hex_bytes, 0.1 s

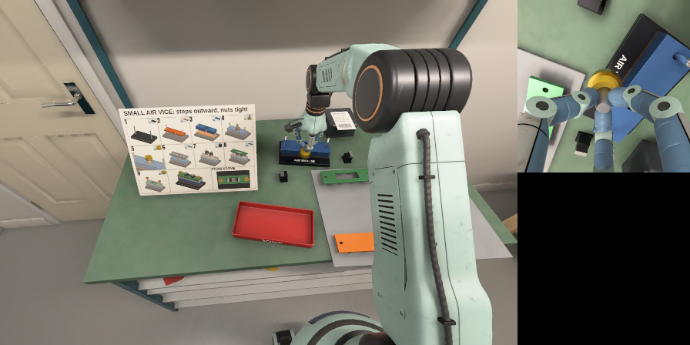R 171 581 574, 1 100 0, 7 0 100, 11, tips 0 -14 147, 12 7 146, -11 6 147. Base. Head -5 52. Camera 700, 0 79 62, 100 0 0

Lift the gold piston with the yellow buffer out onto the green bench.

8117598C9800800800FFF800800800800800800800800800800800800800800
